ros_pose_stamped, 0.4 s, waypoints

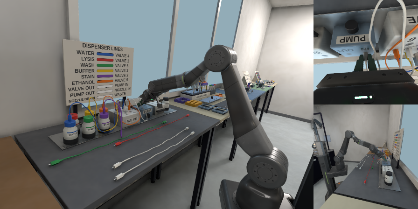R 679 -393 97, 66 -34 -67, 45 89 -1, 14. Base. Camera 369 615 410, 19 -94 -28, -97 -22 9
pose: {position: {x: 0.6793, y: -0.3929, z: 0.0974}, orientation: {x: 0.209, y: 0.891, z: -0.097, w: 0.392}}
gripper: {position: 0.0135}
base: {forward: 0.0000, left: 0.0000, turn_left: 0.000}

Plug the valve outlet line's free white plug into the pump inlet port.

pose: {position: {x: 0.6791, y: -0.3922, z: 0.0952}, orientation: {x: 0.210, y: 0.893, z: -0.095, w: 0.387}}
gripper: {position: 0.0235}
base: {forward: -0.0001, left: -0.0001, turn_left: 0.000}
